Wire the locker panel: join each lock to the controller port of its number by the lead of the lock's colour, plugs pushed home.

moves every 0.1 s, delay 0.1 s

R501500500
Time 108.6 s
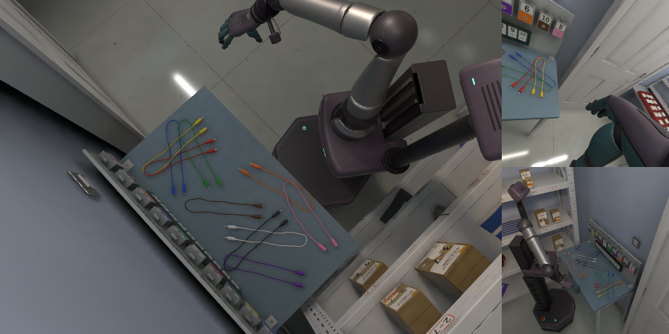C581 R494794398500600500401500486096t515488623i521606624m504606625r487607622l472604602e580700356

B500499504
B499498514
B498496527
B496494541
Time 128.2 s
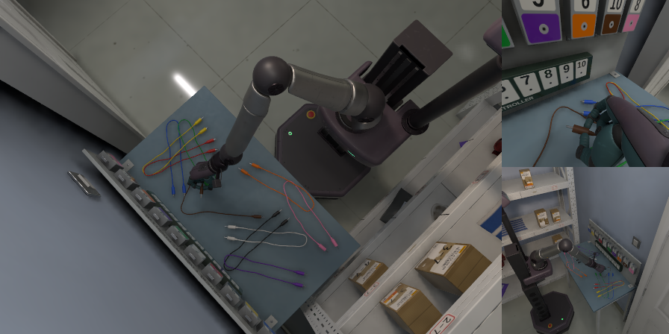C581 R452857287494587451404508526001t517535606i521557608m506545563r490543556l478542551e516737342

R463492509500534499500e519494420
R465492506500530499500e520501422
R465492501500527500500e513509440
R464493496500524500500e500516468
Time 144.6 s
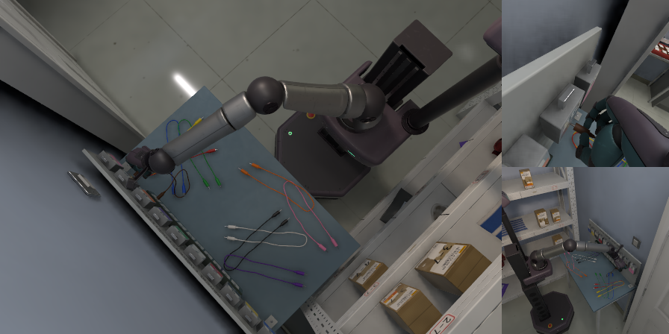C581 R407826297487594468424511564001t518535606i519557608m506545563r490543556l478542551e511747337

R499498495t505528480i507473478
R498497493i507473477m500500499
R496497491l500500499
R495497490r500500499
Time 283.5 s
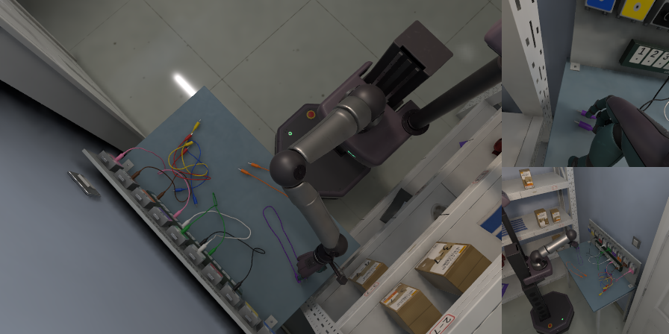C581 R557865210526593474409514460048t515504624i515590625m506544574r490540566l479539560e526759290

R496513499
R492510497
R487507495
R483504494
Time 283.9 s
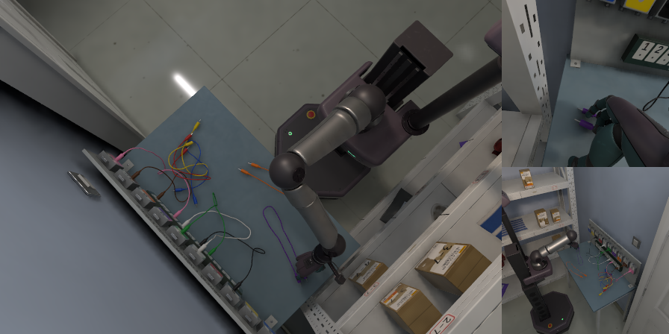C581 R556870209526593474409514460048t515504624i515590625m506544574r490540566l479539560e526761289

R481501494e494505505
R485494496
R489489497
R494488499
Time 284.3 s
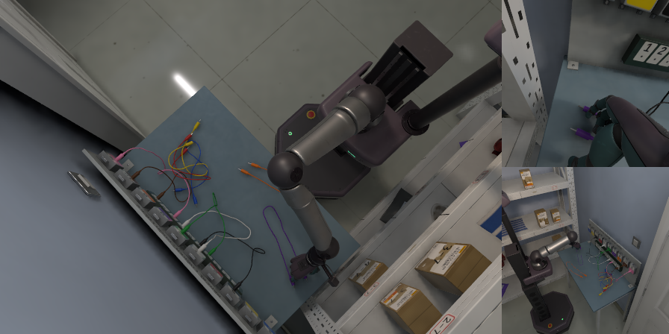C581 R551870207526593474409514460048t515504624i515589625m506544574r490540566l479539560e525762291

hold
hold
hold
hold
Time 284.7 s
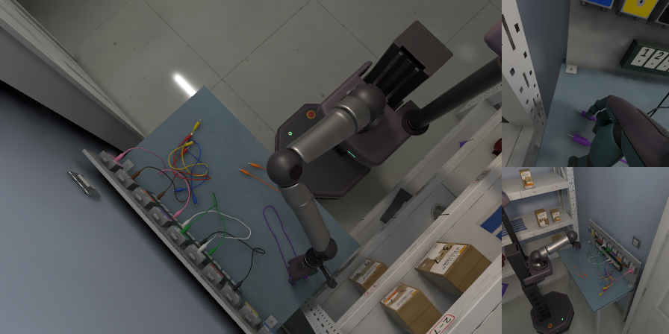C581 R550867207526593474409514460048t515504624i515589625m506544574r490540566l479539560e524760292

hold
hold
hold
R500500504498500501500t500501499i500498496
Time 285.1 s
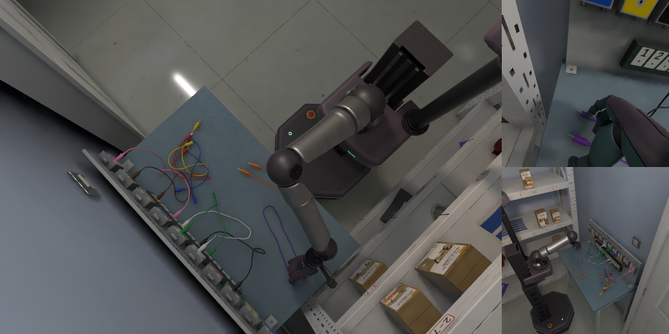C581 R550867207526593474409514460048t515504624i515589625m506544574r490540566l479539560e524760292

R499500507495500501500t501508493i501488483
R498501510493500502500t501512484
R498500512491501502500t500510485i501491488
R498501513490501502500t500509490i501491497
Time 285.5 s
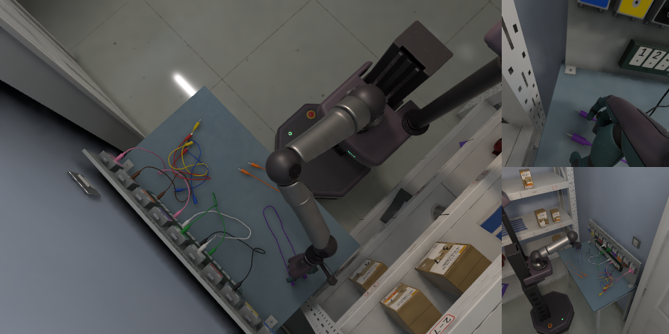C581 R549868208524592470409511460031t517514613i516577609m506544574r490540566l479539560e523761293

R498500513489501502500t500510496i501488499
R499500513489500502500t501512499i501489500
R499500512490500502500t501510499i500495500
R500500510491500501500i500497500
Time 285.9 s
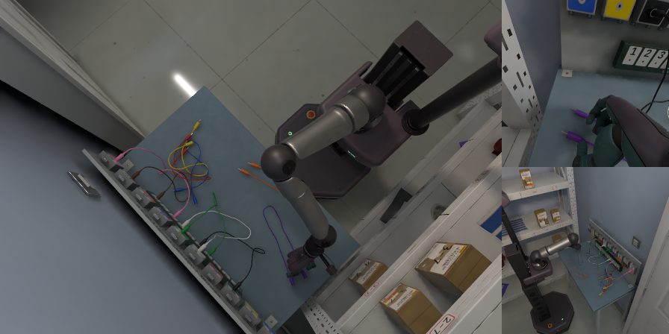C581 R548868211522589460409504459013t517526607i517565608m506543574r490540566l479539560e519764297

R499500508493500501500t500499500i500499500
Rt500500498i502491496m500500499r500500498l500500499
Rt500498500i500499500m500500501r499500500l501500500
Rt501506498i501494498m500500499r500500499l500500499
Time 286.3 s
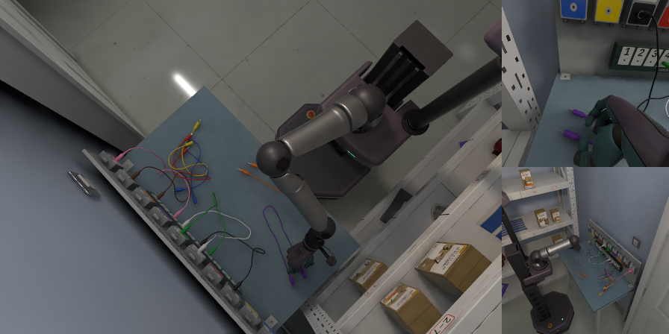C581 R548868213521586454409501459008t517529606i519560606m506543574r490540566l479539559e517766299

Rt500502501i499504502m500500501r500500501l500500501
Rt500501501
hold
R501500501
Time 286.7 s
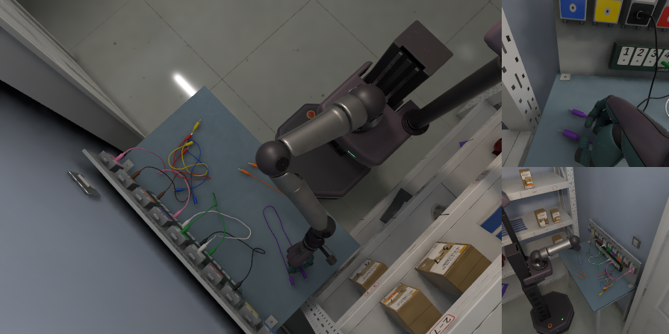C581 R548868213521586453409500459007t517531606i518562608m507543574r490540566l478539560e517766299

R503504496
R506510491499501500500l500500499
R507515488
R506519489
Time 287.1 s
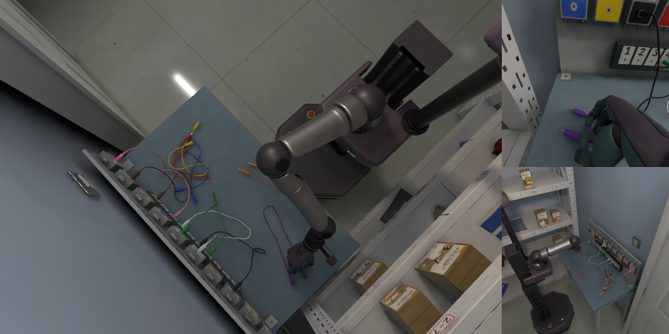C581 R549870212521586453409500460008t517530606i518563608m507543575r490540566l478539560e518769297

R504518492500501500500
R502516496
R502511499
hold
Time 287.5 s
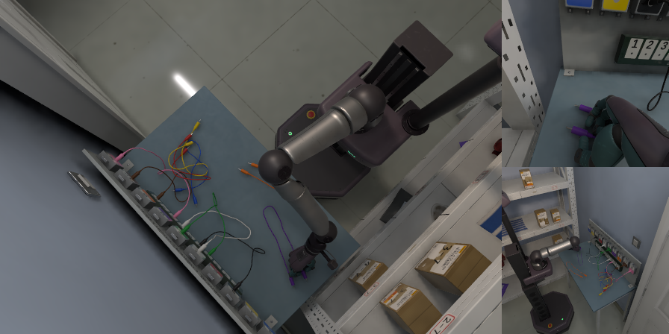C581 R550875209521586453408500460008t517530606i518563608m507543575r490540566l478539559e519774293

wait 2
R500499501
hold
Rt500505500i500495500
hold
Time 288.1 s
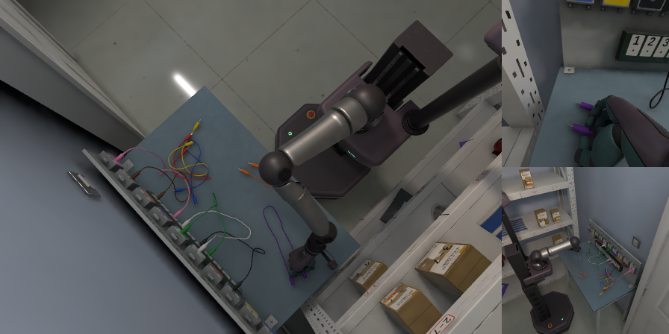C581 R551877209520586453408500461007t517531607i518563608m507543575r490540566l478539559e519775293

R500500501i500495500
Rt500501500i500497500
Rt501502498i501496498m500500499r500500499
Rt501506496i502492495m500500497r500500497l501501498
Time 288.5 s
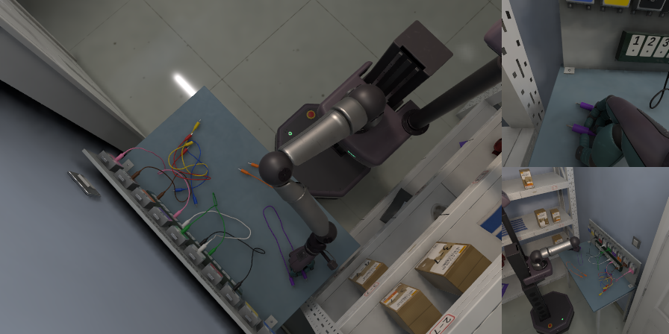C581 R550877209520586453408500461002t517534607i518559608m507543575r490540566l478539559e519775293

R500498501t501510494i502489493l501501497
R499487502t501511494i502488493m500500497r500500497
R495473504500502500500i502489494m500500497r500500497l501500498
R487456510500505500500t501511495m500500497r500500497l500500498e496465517
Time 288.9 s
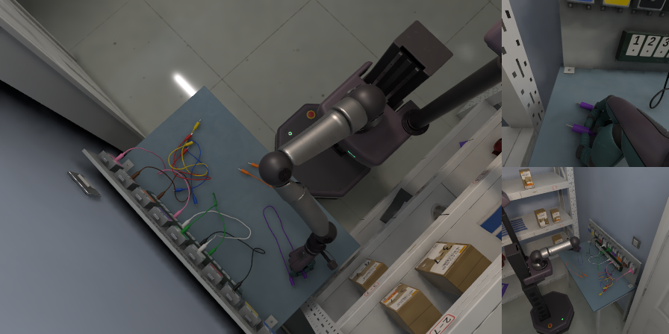C581 R550875209520586453408500461000t518535605i518557607m507543571r490540563l479540557e519772294

R478443516500509499500t501507497i502492496m500500497r500500497l500500498e495455526
R470435523501513499500t500504498i501495498m500500497r500500497l500500498e495446535
R464431528501515498500i501494498m500500497l500501498
R461431530501516498500t501505497i501493497m500500497r500501497l500501498
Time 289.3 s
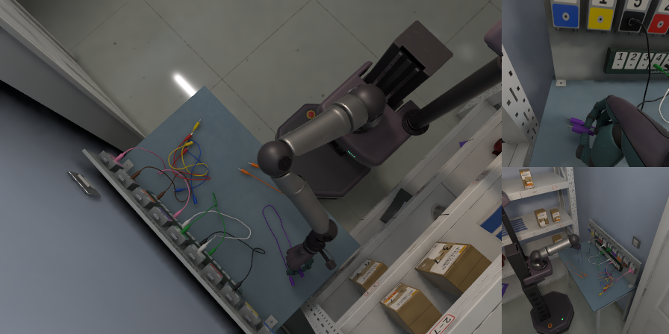C581 R543858213516586451405501470001t518535606i519557608m507544567r490540559l479540554e518757303

R458433532501517498500t501507497i501492496m500500497l500501498
R453439535501518498500t501509496i502491495e507448550
R448446539501519498500t501510495i502491494m500501498r499501499l500501499e507455552
R441458543501518498500t501511495i502490494l500501499e506464553
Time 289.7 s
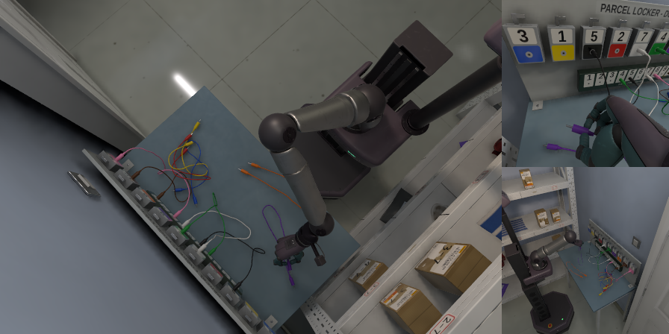C581 R530838223509586450401503488001t518535606i519557608m507544564r490541557l478541552e520740319

R437469546500518498500t501512494i502489493m500501499r499501499e505472551
R434478548500518498500t501513494i502488493r500501499e504479549
R432483549500518498500t501511495i501490494e504484545
R431486549500518498500t502507497i497493497r500501499e504488542
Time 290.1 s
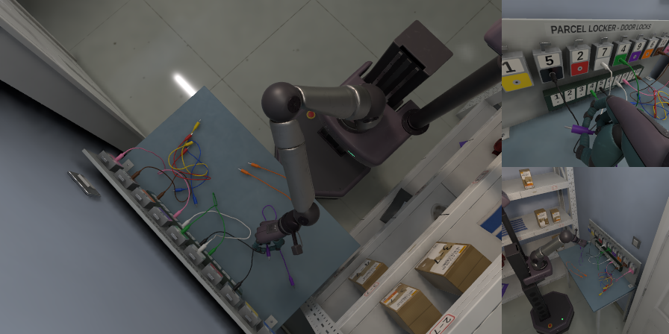C581 R510829236501586449400506507001t516535606i522556608m507545563r490542556l478542551e521732334

R431487550500518499500t503506497i498495497e505490539
R431488550500518499500e504493536
R430489550500518499500e503496532
R430491550500518498500e501499529
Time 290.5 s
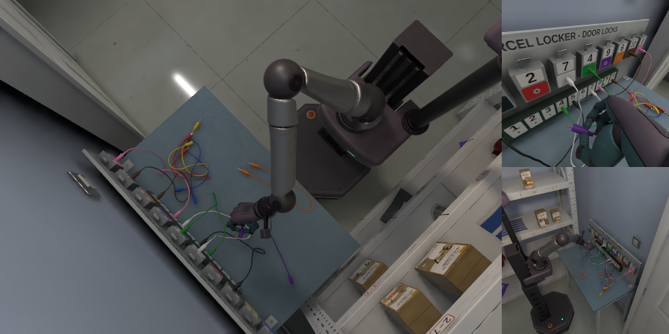C581 R488825251493586450404507526001t518535606i519557608m507545563r490543556l478542551e522729346

R430494550500518498500e499503525
R431498549500518498500i501493497e496508521
R432505549499518498500t501507497e491514517
R437520545499519498500e484522510
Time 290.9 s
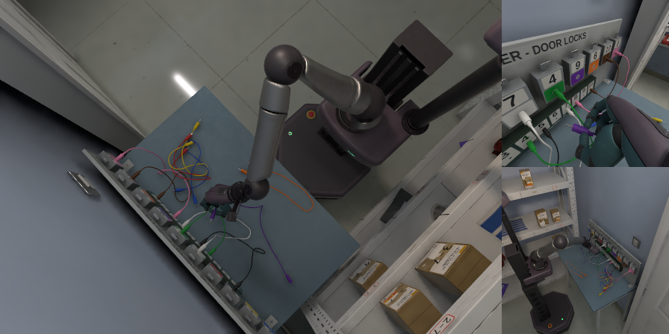C581 R466823266486586452411510544001t518535606i519557608m507545563r490543556l478542551e521731353

R443536541499520498500i501493496e477531502
R453554534499520499500t501508496i501492496e472541494
R462566525499519499500t501510495i501491495
R465569513500517499500t501511494i502490494
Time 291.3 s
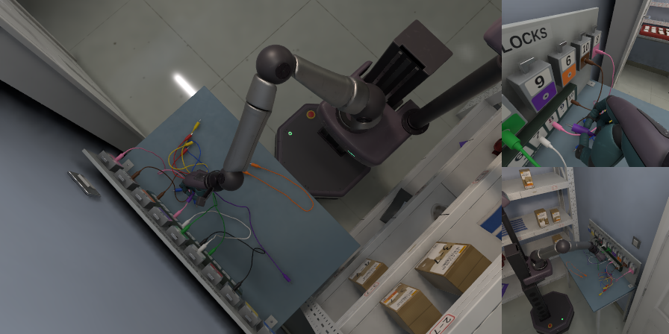C581 R448835279478586454422513561001t518535606i519557608m507545563r490543556l478542551e514742353

R464564502500514499500t501512494i502489494
R465548491500510500500t501513494i502488493
R469531485
R480515486
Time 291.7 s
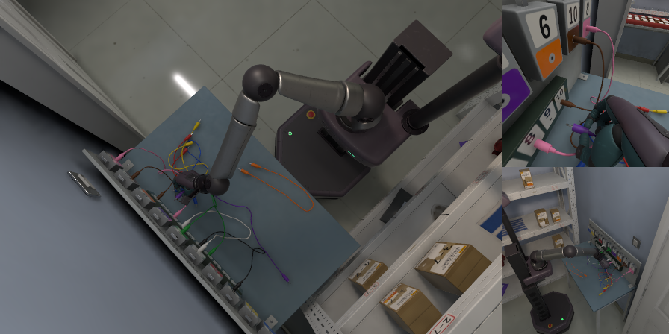C581 R436854279473586457432514572001t518535606i523556608m507545563r490543556l478542551e506757345

R489506492500501500500
Rt505509494i494493495
Rt505506496i493496497
R501499500
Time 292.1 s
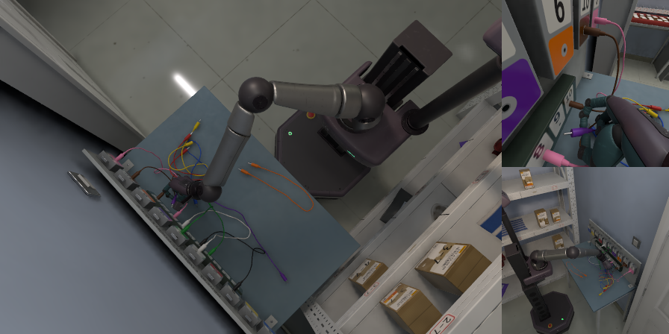C581 R432856277472586458433514573000t516535607i523556608m507545563r490543556l478542551e505760342

Ri499495498
Rt502506497i501495498
hold
R501499500
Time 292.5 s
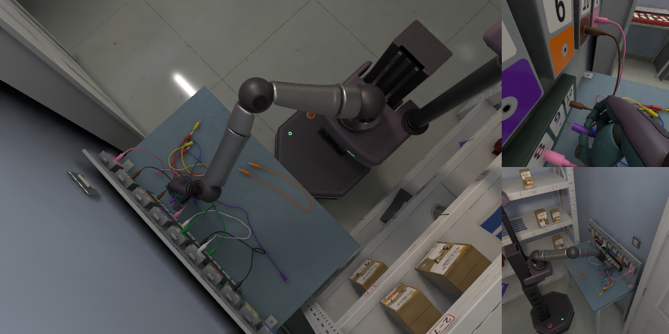C581 R432856276472586458433514573001t520535606i519557608m507545563r490543556l478542551e505760342

Rt500507497i501494496
R502499499
hold
hold
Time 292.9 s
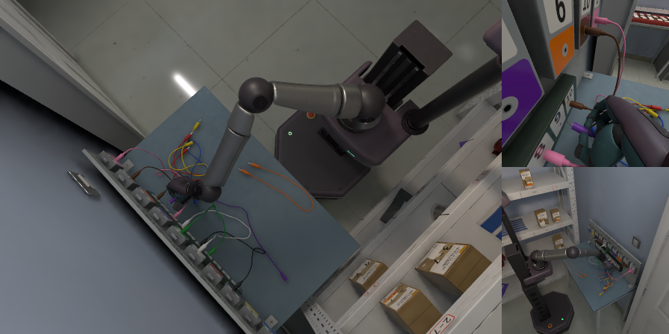C581 R432856276472586458433514573001t519535606i518557608m507545563r490543556l478542551e505760342

hold
hold
R499499499503495498500
R498499497505490495500
